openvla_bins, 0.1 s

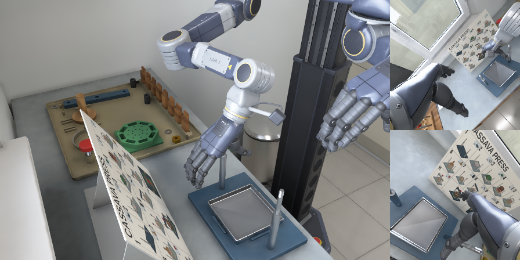R 70 97 836, 13 75 65, -82 44 -35, 96, tips 15 -30 111, 21 124 112, 4 125 113, -13 127 109, -29 121 88. L 263 1 564, 1 81 59, 97 -14 18, 96, tips 15 12 123, 21 -106 124, 4 -106 125, -13 -107 122, -28 -104 102. Base. Camera 725, -1 -81 -59

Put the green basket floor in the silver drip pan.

121 109 136 125 121 124 255 128 128 128 128 128 128 128 128 128 128 128 128 128 128 128 128 128 128 128 128 128 255 128 128 128 128 128 128 128 128 128 128 128 128 128 128 128 128 128 128
